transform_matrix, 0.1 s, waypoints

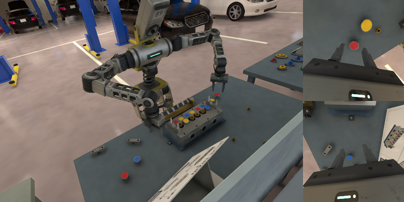R 474 -275 154, 0 0 -100, 97 25 0, 54. L 353 345 77, 0 0 -100, -85 -53 0, 54. Base. Camera 994 -536 758, -73 38 -57, 54 83 -14
right matrix: -0.250 0.968 0.001 0.474 0.968 0.250 0.003 -0.275 0.002 0.002 -1.000 0.154; gripper: 0.054
left matrix: 0.530 -0.848 0.004 0.353 -0.848 -0.530 0.000 0.345 0.002 -0.003 -1.000 0.077; gripper: 0.054
base: 0.000 0.000 0.000

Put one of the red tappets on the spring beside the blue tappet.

right matrix: -0.240 0.971 -0.001 0.489 0.971 0.240 -0.002 -0.403 -0.002 -0.002 -1.000 0.100
left matrix: 0.515 -0.857 0.003 0.345 -0.857 -0.515 0.001 0.349 0.001 -0.003 -1.000 0.065
